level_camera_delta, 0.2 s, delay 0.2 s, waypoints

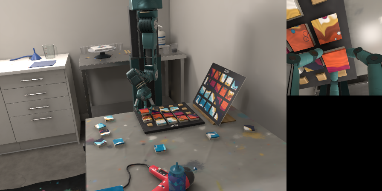R -27 648 1369, 0 100 0, -84 0 54, 58, tips 0 -37 152, 32 19 152, -32 19 152. Base. Camera 705, -2 37 93, 100 6 0

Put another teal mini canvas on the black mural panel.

R500519500500499500486t500507499i493494498m508494497 B500500500
